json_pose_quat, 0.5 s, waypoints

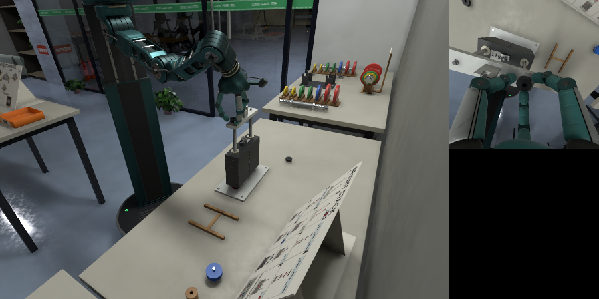R 600 246 300, 0 0 -100, 33 -94 0, 33, tips 0 -25 152, 22 13 152, -21 12 152. Base. Camera 1275 -117 636, -78 37 -51, 45 89 -4
{"arm": {"position": [0.600, 0.246, 0.300], "rotation": [0.002, -0.986, -0.169, 0.002], "gripper": 0.033, "thumb": [0.000, -0.025, 0.152], "index": [0.022, 0.013, 0.152], "middle": [-0.021, 0.012, 0.152]}, "base": [0.000, 0.000, 0.000]}

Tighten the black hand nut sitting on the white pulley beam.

{"arm": {"rotation": [0.001, -0.986, -0.169, 0.001], "gripper": 0.025, "thumb": [0.000, -0.019, 0.152], "index": [0.019, 0.011, 0.152], "middle": [-0.020, 0.011, 0.152]}}
